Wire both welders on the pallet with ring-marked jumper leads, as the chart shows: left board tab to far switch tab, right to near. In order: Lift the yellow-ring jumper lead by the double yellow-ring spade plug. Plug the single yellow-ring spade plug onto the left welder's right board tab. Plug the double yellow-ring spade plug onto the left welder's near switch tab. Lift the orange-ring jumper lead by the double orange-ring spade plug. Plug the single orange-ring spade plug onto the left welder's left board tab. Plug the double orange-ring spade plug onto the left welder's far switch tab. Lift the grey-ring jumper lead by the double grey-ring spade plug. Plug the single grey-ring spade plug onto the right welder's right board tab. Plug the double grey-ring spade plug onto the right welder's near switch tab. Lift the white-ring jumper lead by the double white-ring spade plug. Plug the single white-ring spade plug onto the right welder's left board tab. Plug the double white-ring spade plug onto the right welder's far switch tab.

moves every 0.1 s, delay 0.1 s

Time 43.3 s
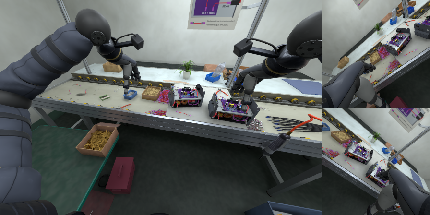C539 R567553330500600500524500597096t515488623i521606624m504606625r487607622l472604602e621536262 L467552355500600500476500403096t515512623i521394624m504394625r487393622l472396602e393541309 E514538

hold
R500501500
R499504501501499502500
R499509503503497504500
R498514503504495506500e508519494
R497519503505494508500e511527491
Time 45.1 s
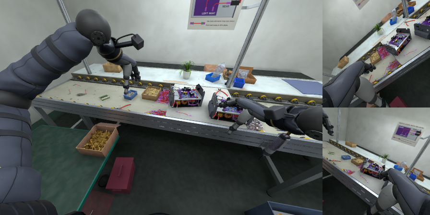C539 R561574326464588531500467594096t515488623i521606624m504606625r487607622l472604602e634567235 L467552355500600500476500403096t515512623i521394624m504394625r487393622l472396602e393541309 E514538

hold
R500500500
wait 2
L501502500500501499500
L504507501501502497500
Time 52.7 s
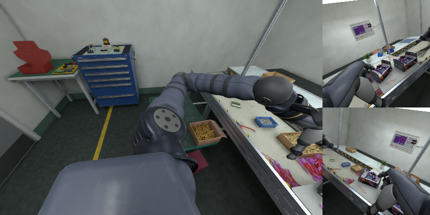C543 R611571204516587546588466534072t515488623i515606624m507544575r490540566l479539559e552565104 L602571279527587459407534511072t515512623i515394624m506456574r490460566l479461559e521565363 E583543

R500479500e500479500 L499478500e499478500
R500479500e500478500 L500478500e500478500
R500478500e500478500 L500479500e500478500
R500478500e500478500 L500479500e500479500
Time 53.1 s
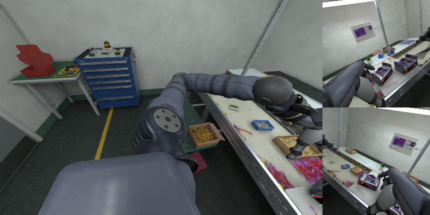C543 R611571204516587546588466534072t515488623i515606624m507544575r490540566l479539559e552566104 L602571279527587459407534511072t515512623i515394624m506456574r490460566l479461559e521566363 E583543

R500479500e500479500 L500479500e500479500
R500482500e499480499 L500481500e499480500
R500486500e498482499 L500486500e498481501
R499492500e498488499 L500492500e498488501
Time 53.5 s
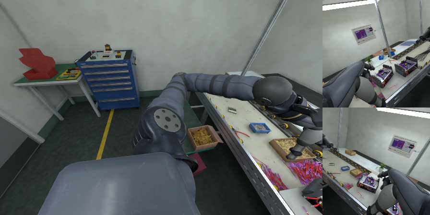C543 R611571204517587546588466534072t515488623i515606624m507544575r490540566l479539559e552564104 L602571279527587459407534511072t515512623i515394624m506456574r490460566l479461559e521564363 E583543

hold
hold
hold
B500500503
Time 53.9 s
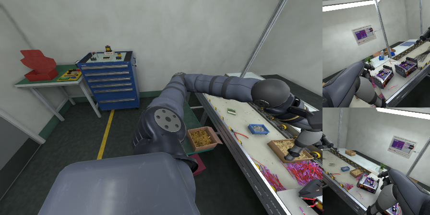C543 R611573204516587546588466534072t515488623i515606624m507544575r490540566l479539559e551566103 L602572279527587459407534511072t515512623i515394624m506456574r490460566l479461559e521566363 E583543

B500500509
R500499500 B500500517
B500500525
B500500532
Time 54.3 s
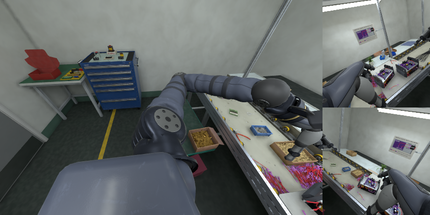C543 R611572204517587546588466534072t515488623i515606624m507544575r490540566l479539559e551566104 L602572279527587459407534511072t515512623i515394624m506456574r490460566l479461559e521566364 E583543

R500499502 L499500501 B500500540
B500500547
B500500553
B500500558
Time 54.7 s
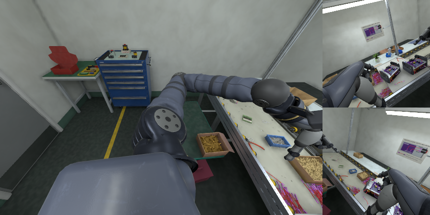C543 R611572205516587546588466534072t515488623i515606624m507544575r490540566l479539559e552566104 L602572280527587459407534511072t515512623i515394624m506456574r490460566l479461559e520566364 E583543

R500500501 L500499501 B500500564
B500500569
L499500501 B500500573
L499500501 B500500576
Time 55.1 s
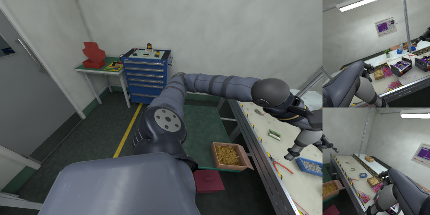C543 R611572205516587546588466534072t515488623i515606624m507544575r490540566l479539559e552566104 L602572280527587459407534511072t515512623i515394624m506456574r490460566l479461559e520566364 E583543

B500500578
B500500580
B500500582
B500500582
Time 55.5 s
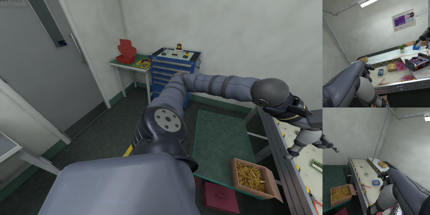C543 R611572205516587546588466534072t515488623i515606624m507544575r490540566l479539559e552566104 L602572280527587459407534511072t515512623i515394624m506456574r490460566l479461559e520566364 E583543

B500500582
B500500581
B500500579
B500500576
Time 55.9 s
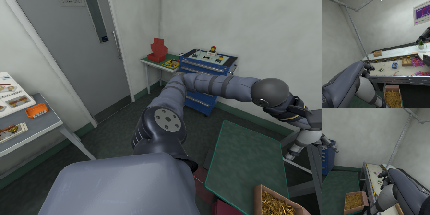C543 R611572205516587546588466534072t515488623i515606624m507544575r490540566l479539559e552566104 L602572280527587459407534511072t515512623i515394624m506456574r490460566l479461559e520566363 E583543

B500500572
B500500568
B500500563
B500500558
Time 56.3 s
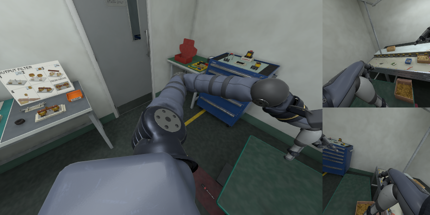C543 R611572205516587546588466534072t515488623i515606624m507544575r490540566l479539559e552566104 L602572280527587459407534511072t515512623i515394624m506456574r490460566l479461559e520566363 E583543

B500500552
B500500545
L500500499 B500500538
B500500531
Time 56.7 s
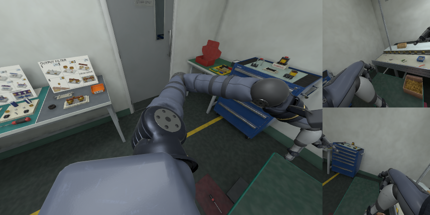C543 R611572205516587546588466534072t515488623i515606624m507544575r490540566l479539559e552566104 L602572280527587459407534511072t515512623i515394624m506456574r490460566l479461559e520566363 E583543

R499500498 B500500524
L500499499 B500500516
L500499498 B500500508
hold
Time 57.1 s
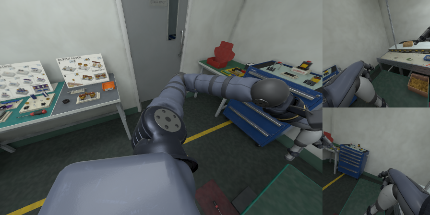C543 R611572204516587546588466534072t515488623i515606624m507544575r490540566l479539559e552566104 L602572280527587459407534511072t515512623i515394624m506456574r490460566l479461559e520566363 E583543

hold
hold
L500500500
hold
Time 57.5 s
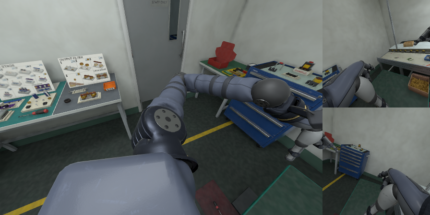C543 R611572204517587546588466534072t515488623i515606624m507544575r490540566l479539559e551566104 L602572279527587459407534511072t515512623i515394624m506456574r490460566l479461559e521566363 E583543

hold
E498500
E485501
E463503
E434506
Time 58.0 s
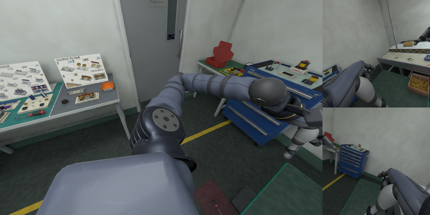C543 R612572208515587546586466537072t515488623i515606624m507544575r490540566l479539559e555566105 L600572283528587460406534508072t515512623i515394624m506456574r490460566l479461559e516566364 E581543

E405508
E379510
E358512
E344514
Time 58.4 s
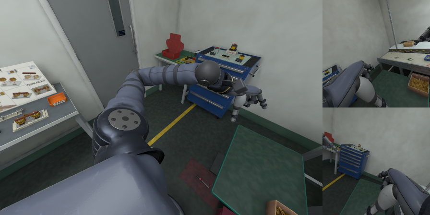C546 R610571257495587548564466569072t515488623i515606624m507544575r490540566l479539559e601565140 L569571321542587475411534469072t515512623i515394624m506456574r490460566l479461559e459565360 E557545

E337514
E337514
E345513
E359512
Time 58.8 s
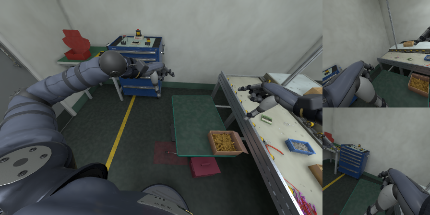C549 R565570324465587533504466594072t515488623i515606624m507544575r490540566l479539559e634564230 L493570346548587509452534419072t515512623i515394624m506456574r490460566l479461559e383564305 E516549

E381510
E407508
E438506
hold
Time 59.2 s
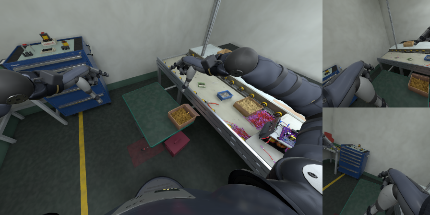C551 R515569345453587514461466585072t515488623i515606624m507544575r490540566l479539559e619563292 L441569332539587530495534406072t515512623i515394624m506456574r490460566l479461559e362563245 E489551

hold
hold
hold
hold
hold
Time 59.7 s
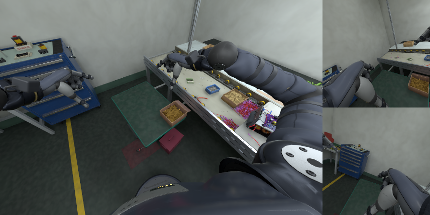C552 R501569347452587508451466580072t515488623i515606624m507544575r490540566l479539559e611563306 L429569325535587534505534406072t515512623i515394624m506456574r490460566l479461559e361563229 E483552

hold
B500500501
B500500505
B500500512
B500500519
B500500525
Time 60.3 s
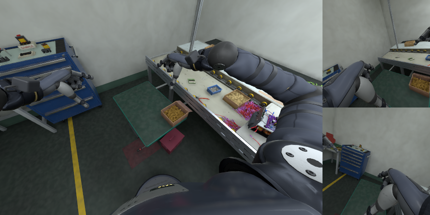C552 R501569347452587508451466580072t515488623i515606624m507544575r490540566l479539559e612563305 L429569325535587534505534406072t515512623i515394624m506456574r490460566l479461559e361563230 E483552

L499500499 B500500530
R499500500 B500500536
B500500542
B500500547
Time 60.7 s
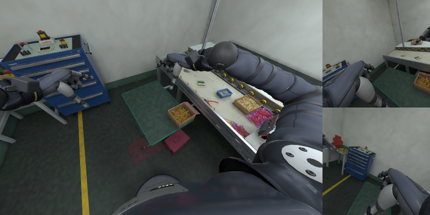C552 R501569347452587508451466580072t515488623i515606624m507544575r490540566l479539559e612563304 L429569325535587534505534406072t515512623i515394624m506456574r490460566l479461559e361563232 E483552

L499500499 B500500552
R499499499 B500500557
B500500562
R499500499 B500500566
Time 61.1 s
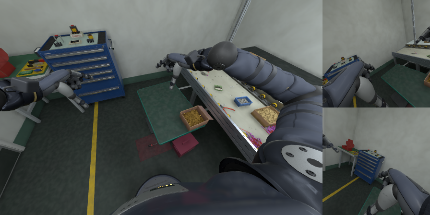C552 R501569347452587508451466580072t515488623i515606624m507544575r490540566l479539559e613563304 L429569324535587534505534406072t515512623i515394624m506456574r490460566l479461559e361563232 E483552

L499500500 B500500570
B500500573
B500500576
B500500578
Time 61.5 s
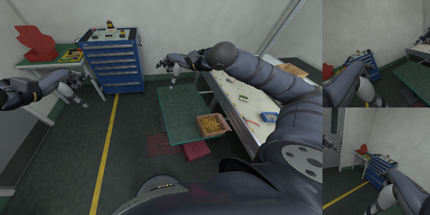C552 R501569347452587508451466580072t515488623i515606624m507544575r490540566l479539559e613563303 L429569324535587534505534406072t515512623i515394624m506456574r490460566l479461559e361563233 E483552

B500500580
L500499499 B500500582
B500500584
B500500584
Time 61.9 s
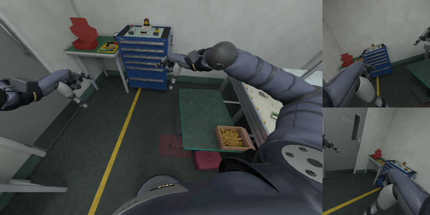C552 R501569347452587508451466580072t515488623i515606624m507544575r490540566l479539559e614563303 L429569324535587534505534406072t515512623i515394624m506456574r490460566l479461559e361562233 E483552

R499499500 B500500584
B500500584
B500500584
B500500583
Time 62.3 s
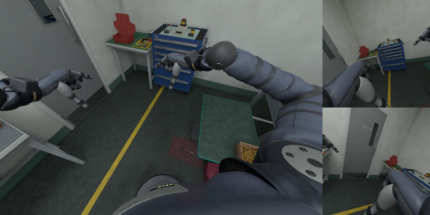C552 R501569347452587508451466580072t515488623i515606624m507544575r490540566l479539559e611563307 L429569324535587534505534406072t515512623i515394624m506456574r490460566l479461559e361562229 E483552

R501500499 B500500581
B500500578
B500500575
B500500572
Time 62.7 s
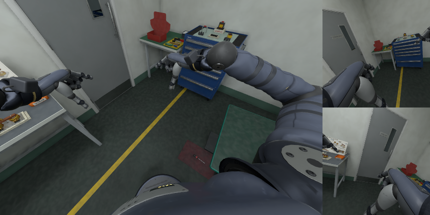C552 R501569347452587508451466580072t515488623i515606624m507544575r490540566l479539559e613563303 L429569324535587534505534406072t515512623i515394624m506456574r490460566l479461559e361562233 E483552

B500500569
B500500565
B500500560
L501500500 B500500556
